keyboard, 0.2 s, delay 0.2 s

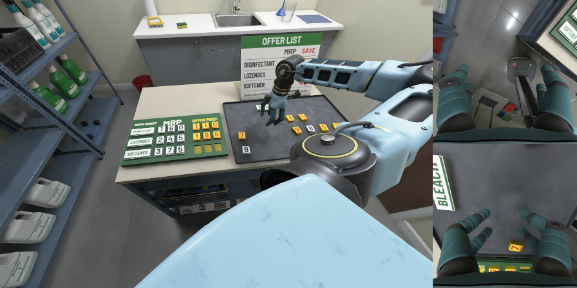R 235 456 469, -1 100 0, 19 0 -98, 46, tips 19 -31 131, 19 31 131, -19 31 131, -19 -31 131. L -479 252 73, 0 100 0, 77 0 64, 112, tips 19 66 131, 19 -66 131, -19 -66 131, -19 66 131. Base. Head -40 54. Camera 529, 0 81 58, 100 0 0

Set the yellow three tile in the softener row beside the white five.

R> d44 f3 w16
